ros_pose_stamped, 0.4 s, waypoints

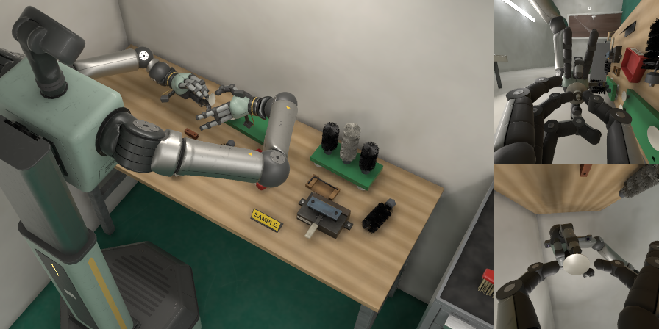R 505 -118 185, -17 96 -22, -99 -17 1, 49, tips 0 -34 131, 23 103 129, 0 33 132, -23 103 129. L 504 -99 184, -15 -97 17, 5 -18 -98, 11, tips 0 17 146, 23 -31 146, 0 -11 143, -23 22 97. Base. Camera -535 -988 1696, 48 34 -81, 55 -83 -3
right_pose: {position: {x: 0.5047, y: -0.1181, z: 0.1850}, orientation: {x: -0.597, y: 0.505, z: 0.478, w: 0.400}}
right_gripper: {position: 0.0494}
right_thumb: {thumb_x: 0.0000, thumb_y: -0.0343, thumb_z: 0.1306}
right_index: {index_x: 0.0230, index_y: 0.1028, index_z: 0.1289}
right_middle: {middle_x: 0.0000, middle_y: 0.0328, middle_z: 0.1318}
right_ring: {ring_x: -0.0230, ring_y: 0.1026, ring_z: 0.1291}
left_pose: {position: {x: 0.5040, y: -0.0986, z: 0.1845}, orientation: {x: -0.074, y: -0.638, z: 0.766, w: 0.032}}
left_gripper: {position: 0.0111}
left_thumb: {thumb_x: 0.0000, thumb_y: 0.0175, thumb_z: 0.1461}
left_index: {index_x: 0.0230, index_y: -0.0312, index_z: 0.1464}
left_middle: {middle_x: 0.0000, middle_y: -0.0113, middle_z: 0.1425}
left_ring: {ring_x: -0.0230, ring_y: 0.0217, ring_z: 0.0974}
base: {forward: 0.0000, left: 0.0000, turn_left: 0.000}

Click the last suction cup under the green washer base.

right_pose: {position: {x: 0.5040, y: -0.1178, z: 0.1861}, orientation: {x: -0.602, y: 0.508, z: 0.472, w: 0.396}}
right_gripper: {position: 0.0389}
right_thumb: {thumb_x: 0.0000, thumb_y: -0.0283, thumb_z: 0.1286}
right_index: {index_x: 0.0230, index_y: 0.1024, index_z: 0.1293}
right_middle: {middle_x: 0.0000, middle_y: 0.0258, middle_z: 0.1308}
right_ring: {ring_x: -0.0230, ring_y: 0.1027, ring_z: 0.1290}
left_gripper: {position: 0.0000}
left_thumb: {thumb_x: 0.0000, thumb_y: 0.0121, thumb_z: 0.1445}
left_index: {index_x: 0.0230, index_y: -0.0309, index_z: 0.1463}
left_middle: {middle_x: 0.0000, middle_y: -0.0047, middle_z: 0.1398}
left_ring: {ring_x: -0.0230, ring_y: 0.0216, ring_z: 0.0976}
base: {forward: 0.0000, left: 0.0001, turn_left: 0.000}
